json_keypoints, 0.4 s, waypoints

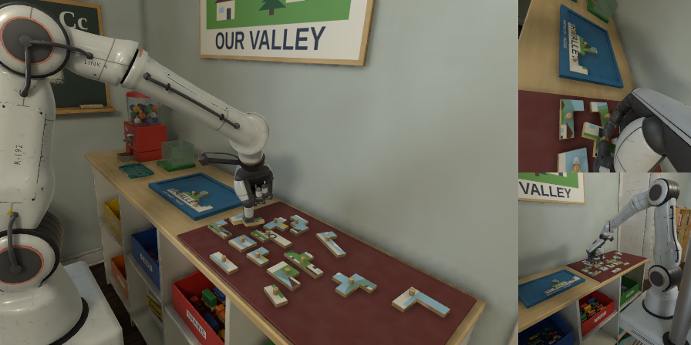R 564 -37 55, 1 -18 -98, 62 78 -14, 0, tips 24 53 154, 26 81 156, 9 63 90, -14 59 81, -31 59 73. Base. Camera 50 -639 479, 63 70 -33, 75 -65 5
{"arm": {"points": [562.6, -14.7, 173.0, 558.1, -44.4, 56.4, 570.4, -28.9, 53.7], "thumb": [24.4, 53.0, 153.9], "index": [25.7, 81.2, 156.0], "middle": [9.3, 62.8, 89.8], "ring": [-14.0, 58.6, 80.6], "little": [-30.8, 59.1, 72.7]}, "base": [0.0, 0.0, 0.000]}

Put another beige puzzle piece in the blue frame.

{"arm": {"points": [570.1, 43.5, 183.9, 558.7, 21.6, 66.1, 575.0, 33.1, 64.1], "thumb": [24.8, 57.5, 152.3], "index": [26.2, 76.1, 153.7], "middle": [9.3, 63.7, 89.3], "ring": [-14.3, 61.3, 79.0], "little": [-30.3, 59.1, 72.4]}, "base": [-0.4, -0.1, 0.000]}
